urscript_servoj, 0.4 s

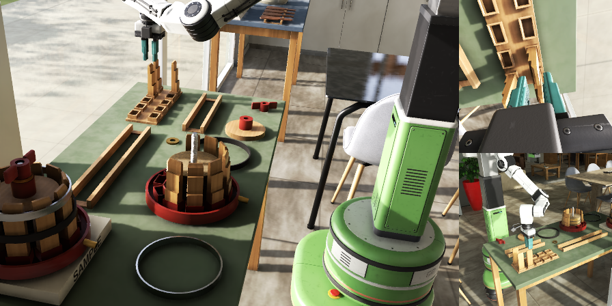R joints -28 52 70 78 -48 -98 -129, 843 -125 160, 0 0 -100, 100 0 0, 24. Torso joints 582. Base. Camera 290 1507 692, 13 -88 -47, -98 -18 7
servoj([-0.4952, 0.9045, 1.2146, 1.3548, -0.8413, -1.7060, -2.2519])
rq_move(190)
set_torso([0.582])
set_base([0.000, 0.000, 0.0000])

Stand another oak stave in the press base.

servoj([-0.4861, 0.8701, 1.2217, 1.3031, -0.8078, -1.6522, -2.2237])
